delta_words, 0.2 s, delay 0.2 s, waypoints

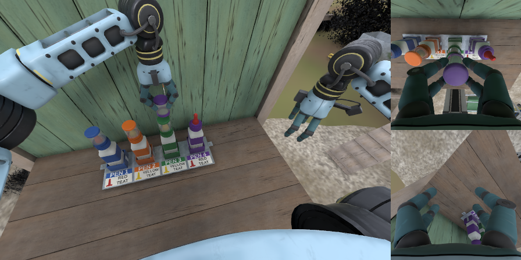R 328 374 305, 0 100 0, -49 0 -87, 67, tips 19 -42 131, 19 42 131, -19 42 131, -19 -42 131. L -107 311 352, 0 100 -2, 97 1 24, 23, tips 19 19 130, 19 -20 130, -19 -19 130, -19 20 130. Base. Camera 613, 0 79 61, 100 0 0

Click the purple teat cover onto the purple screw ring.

R left 1 near 1 tipaway 0 open 1t500499500i500500500m500500500r500500500 L right 97 down 3 away 21 tipaway 1 close 15t499489496i501522491m500521491r501478491 B499500500
